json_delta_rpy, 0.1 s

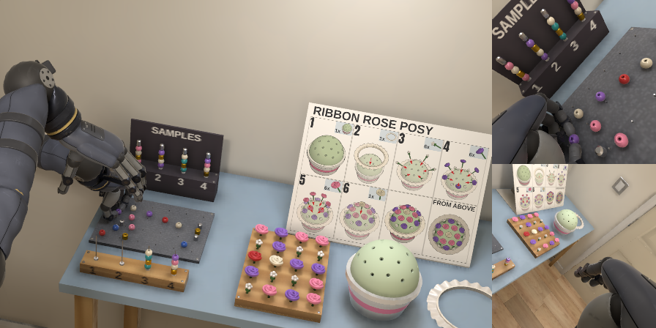R 502 -127 362, 0 0 -100, 100 0 0, 96, tips 15 -12 123, 21 106 124, 4 106 125, -13 107 122, -28 104 102. L 555 257 3, 0 0 -100, -58 -81 0, 3, tips 17 -33 106, 18 -58 107, 6 -43 72, -10 -40 64, -22 -39 58. Camera 459 -1225 1162, 21 81 -56, 98 -17 11

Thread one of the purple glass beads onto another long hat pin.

{"left": {"position": {"x": -0.6, "y": -3.5, "z": 12.1}, "rotation": {"roll": 0.0, "pitch": 0.1, "yaw": -2.0}, "grip": 0.01, "middle": {"middle_x": 0.0, "middle_y": 0.0, "middle_z": -0.9}, "little": {"little_x": 0.0, "little_y": -1.0, "little_z": -0.8}}}
